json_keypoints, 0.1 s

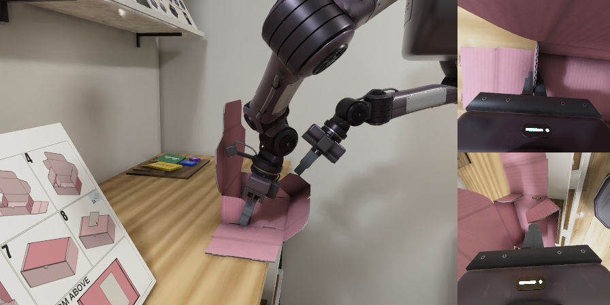R 351 -81 896, 57 29 -77, -78 -9 -61, 0. L 431 126 817, 33 6 -94, 18 -98 0, 3. Base. Camera 167 857 1137, 38 -90 -20, -92 -39 2
{"right": {"points": [282.7, -116.6, 988.4, 358.6, -80.5, 902.2, 342.9, -82.4, 889.9]}, "left": {"points": [391.6, 118.8, 930.2, 433.4, 115.2, 817.2, 429.2, 137.4, 817.3]}, "base": [0.0, 0.0, 0.000]}

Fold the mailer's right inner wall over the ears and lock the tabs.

{"right": {"points": [266.6, -157.4, 993.5, 344.0, -111.1, 913.7, 328.1, -110.5, 901.2]}, "left": {"points": [391.1, 121.0, 914.2, 430.4, 118.3, 800.4, 426.9, 138.0, 800.5]}, "base": [0.0, -0.1, 0.000]}
